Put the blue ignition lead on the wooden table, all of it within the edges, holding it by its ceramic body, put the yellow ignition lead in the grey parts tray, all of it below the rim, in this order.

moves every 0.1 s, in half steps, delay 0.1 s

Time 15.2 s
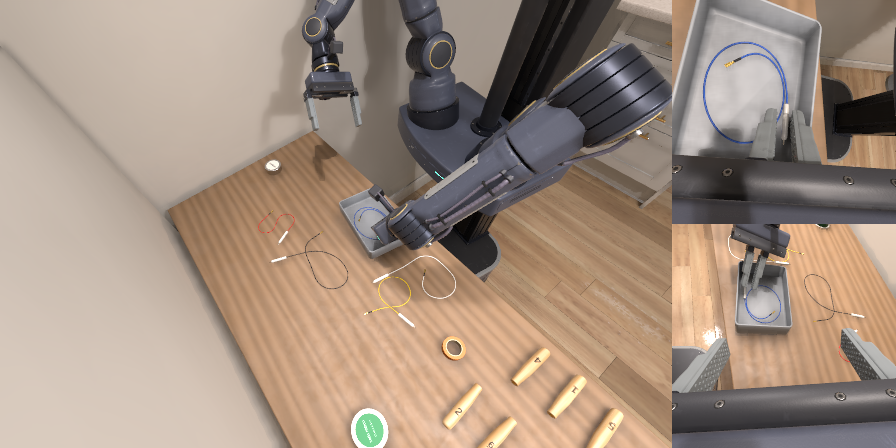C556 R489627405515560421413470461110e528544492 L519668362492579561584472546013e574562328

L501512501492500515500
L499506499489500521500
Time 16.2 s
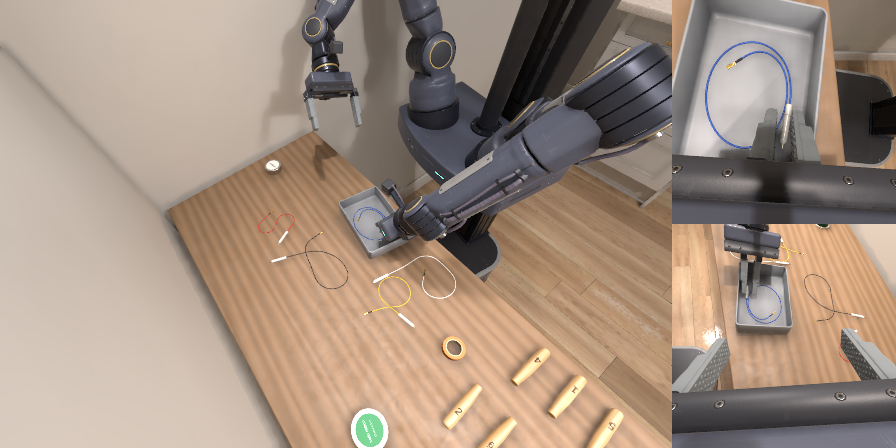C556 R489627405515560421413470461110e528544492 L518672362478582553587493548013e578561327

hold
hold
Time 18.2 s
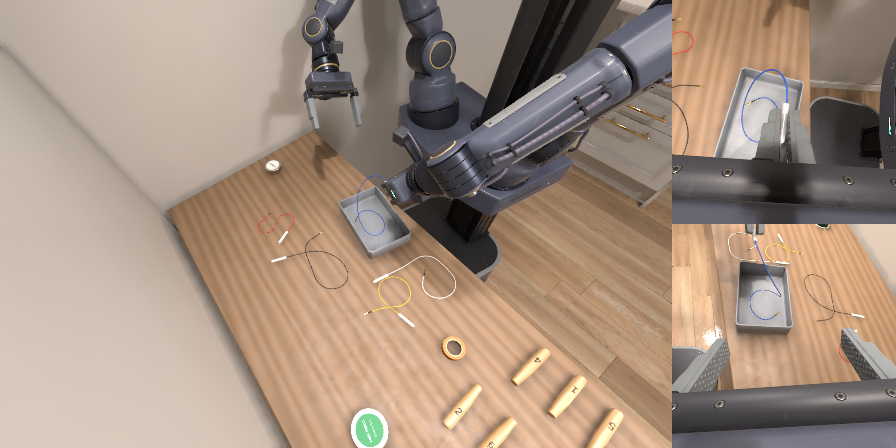C556 R489627405515560421413471461110e528544492 L517631362465576555582497557006e602544345

L504384504510488510500
L504382504510490510500
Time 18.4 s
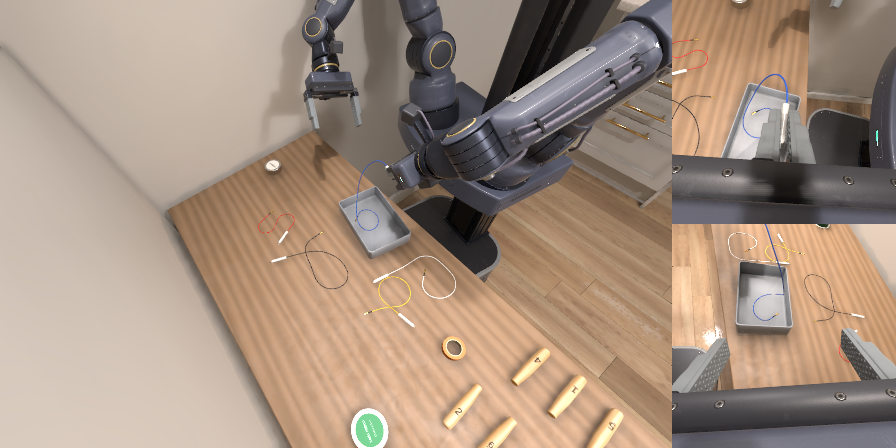C556 R489627405515560421413471461110e527544492 L518619362460572556580498560006e608542351

L504384504510490510500
L506382503511488512500
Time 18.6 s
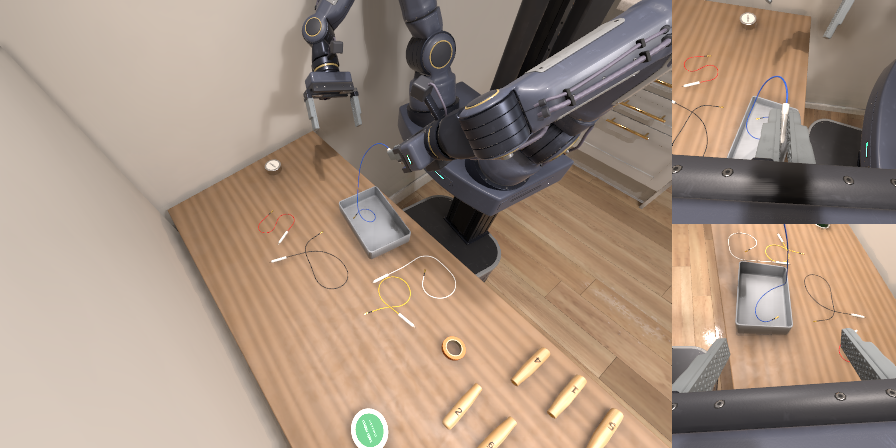C556 R489627405515560421413470461110e527544492 L518607362455569557577498563006e614541355

L506384503511488512500
L504384499510488510500
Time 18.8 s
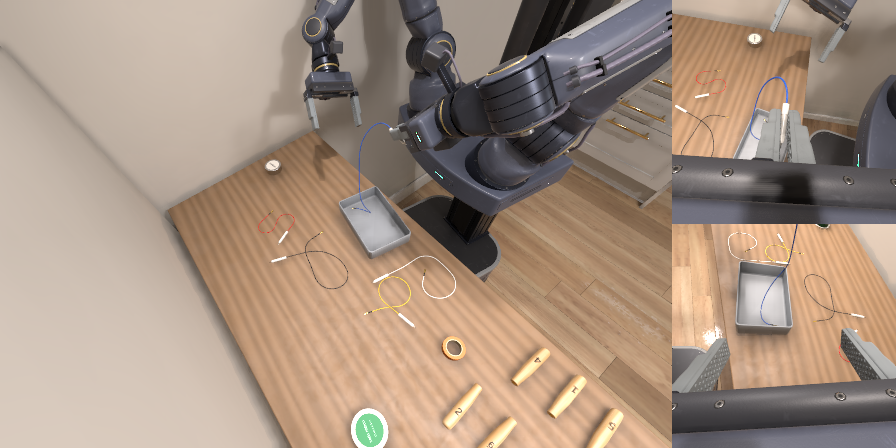C556 R489627405515560421413471461110e527544492 L519595363450565557575499567006e618541360

L499386484510486510500
L496394463510486510500
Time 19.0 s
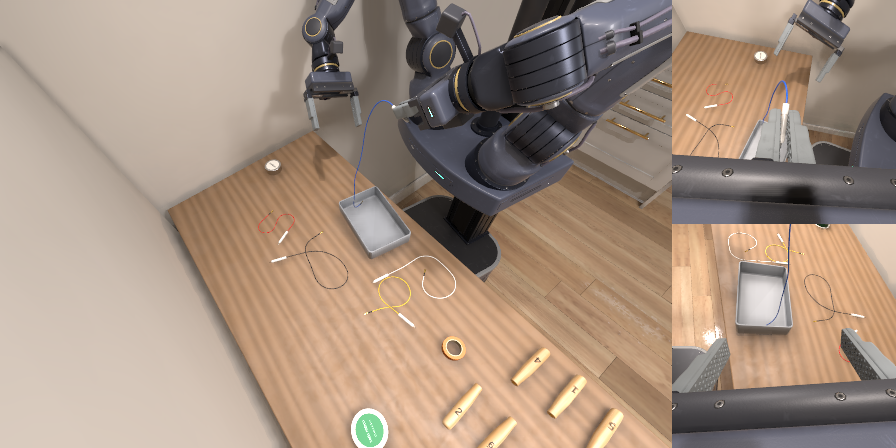C556 R489627405515560421413470461110e527544492 L519583363445561557572500570006e622540363

L488418432507484507500
L481448409505484506500
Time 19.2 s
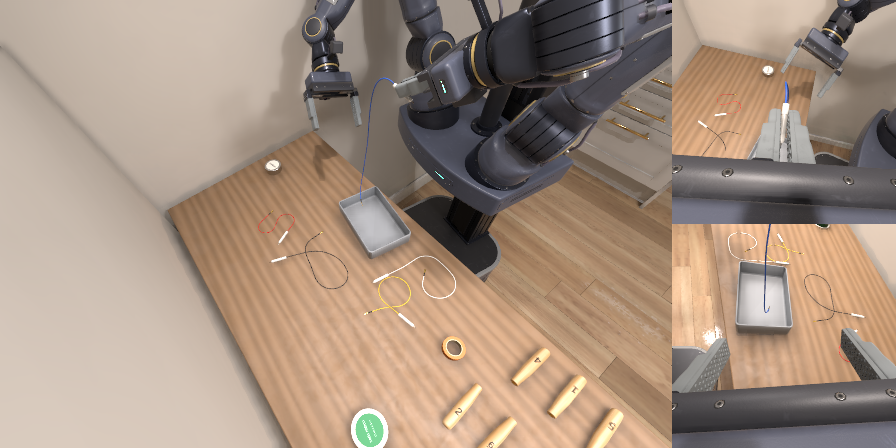C556 R489627405515560421413470461110e527544492 L518571359440557556568500573006e623540363

L476476392503486503500
L475494387500488503500
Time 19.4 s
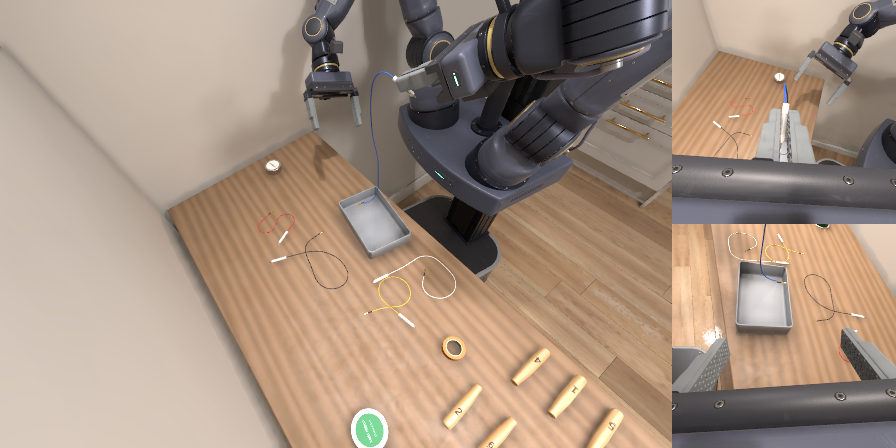C556 R489627405515560421413470461110e527544492 L517566353437556554565500576006e620540361

L475504387499488501500
L474506390500488500500
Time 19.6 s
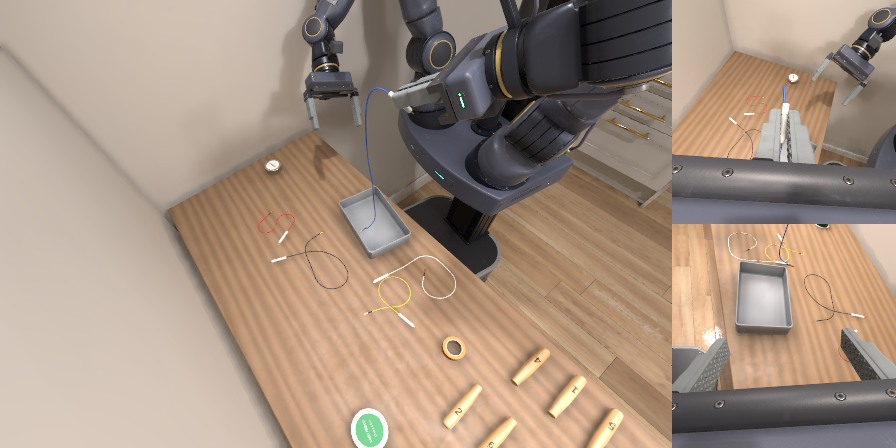C556 R489627405515560421413470461110e527544492 L514564338433555551560500580006e614541356

L474506390500488500500
L476508392500486500500
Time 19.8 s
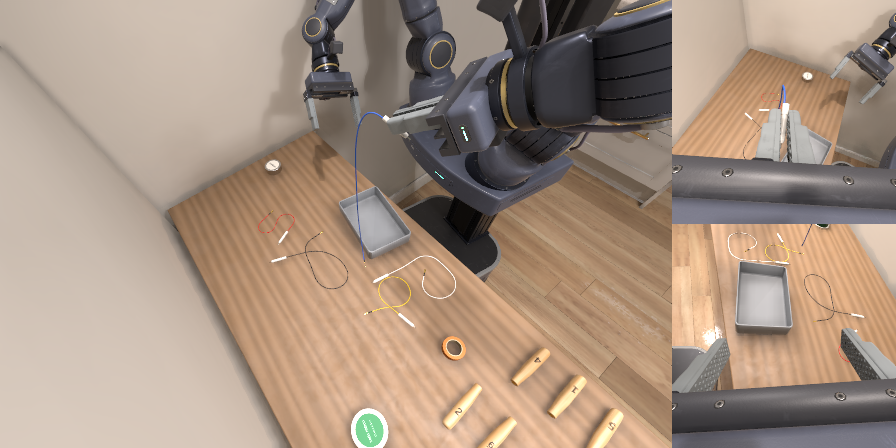C556 R489627405515560421413470461110e527544492 L511565329432555548558500582006e609542350

L477512393499488501500e453532437
L476516397499488501500
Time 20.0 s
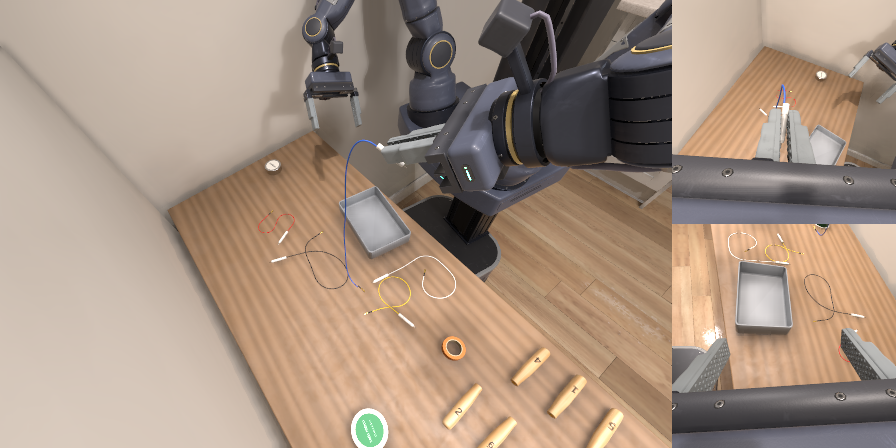C556 R489627405515560421413470461110e528544492 L508566314429555545553499585006e603545344

L478526400501488501500
L479534410501490501500
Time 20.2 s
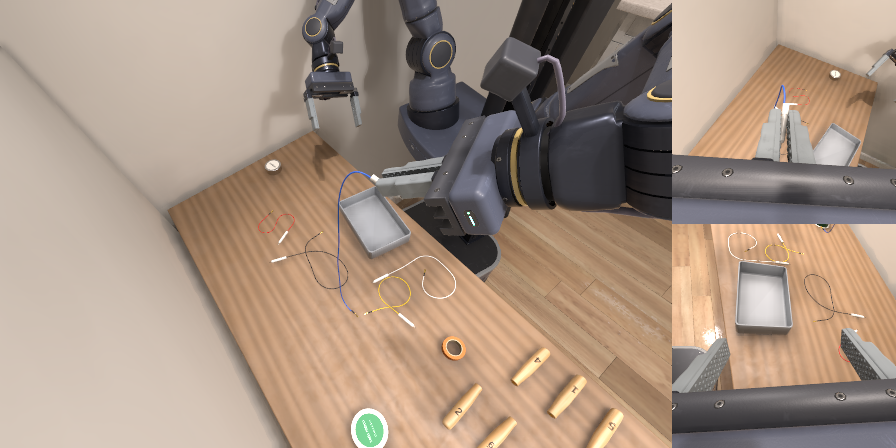C556 R489627405515560421413470461110e528544492 L505568303428555542550500587006e598549337

L484532430499492501500
L489526453
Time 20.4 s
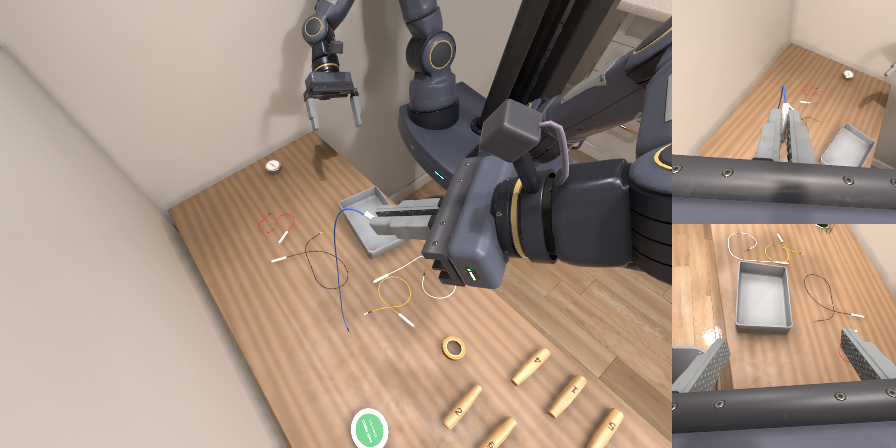C556 R489627405515560421413470461110e528544492 L503571293426554540547499588006e593553331

L495514477499496501500
L499504496500498500500
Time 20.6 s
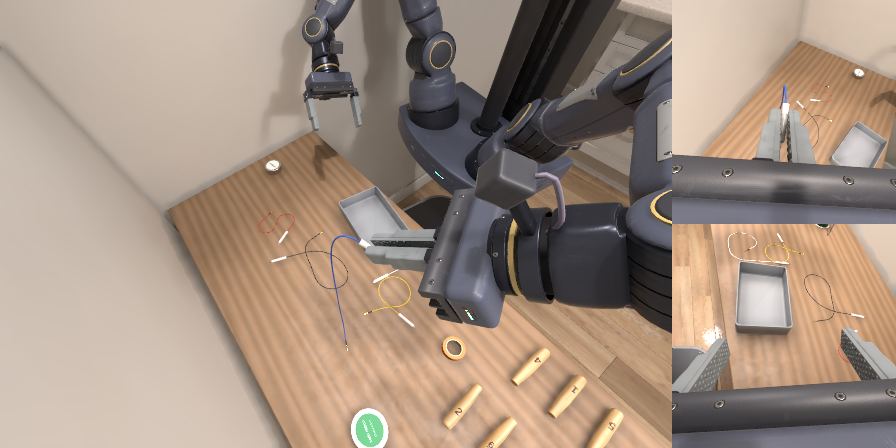C556 R489627405515560421413470461110e528544492 L502574288425555538545500589006e591557328

hold
hold
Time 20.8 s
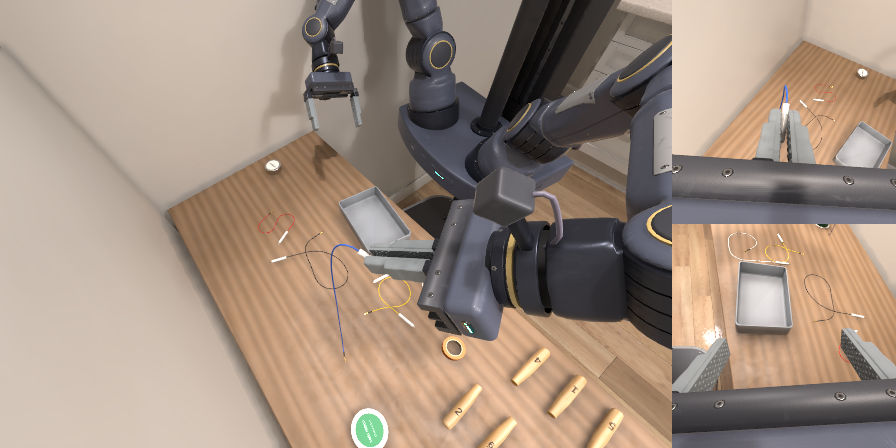C556 R490627405515560421413470461110e528544492 L501575286425554537544500590006e590557328

hold
hold
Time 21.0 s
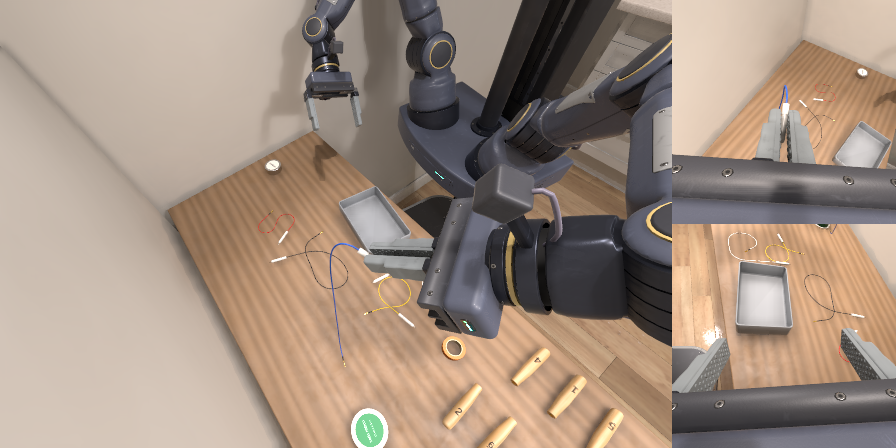C556 R490627405515560421413470461110e528544492 L501575286425555537544500590006e590557328

L503496503
hold
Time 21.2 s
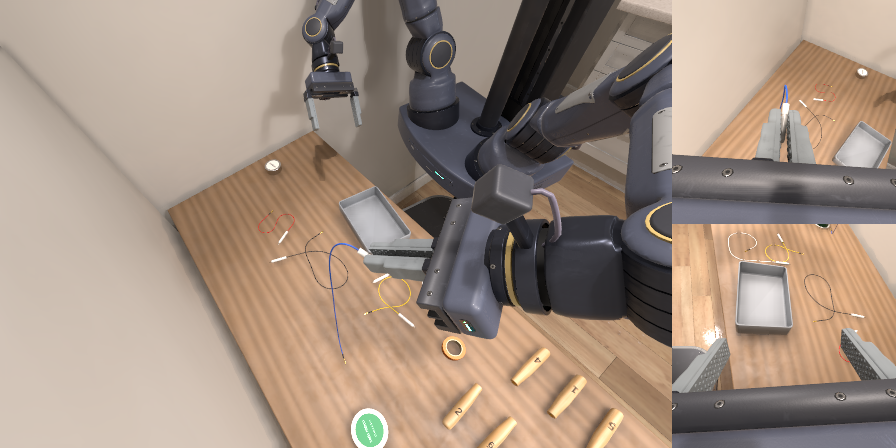C556 R489627405515560421413470461110e528544492 L501575286425555537544500590006e590557328

hold
hold
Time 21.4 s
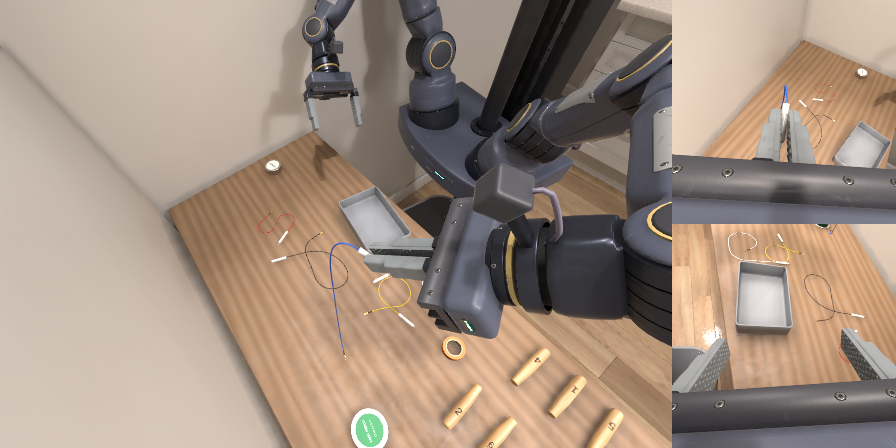C556 R489627405515560421413470461110e528544492 L501575286425555537544500590006e590557328

hold
hold
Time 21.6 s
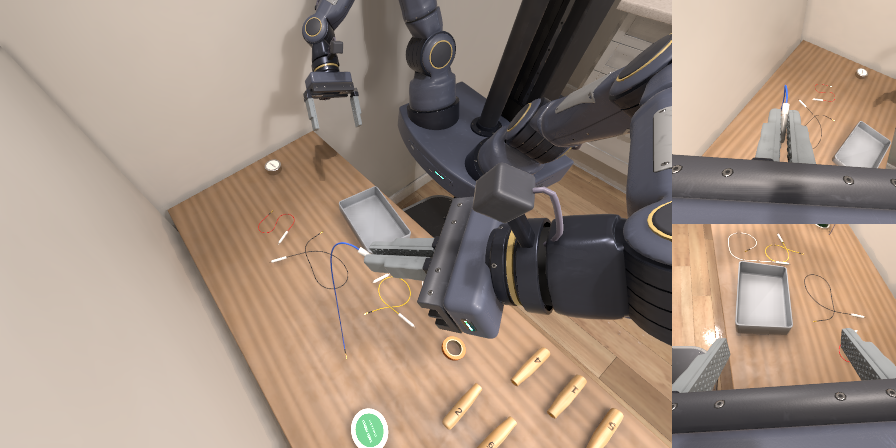C556 R489627405515560421413470461110e528544492 L501575286425555537544500590006e590557328

hold
hold
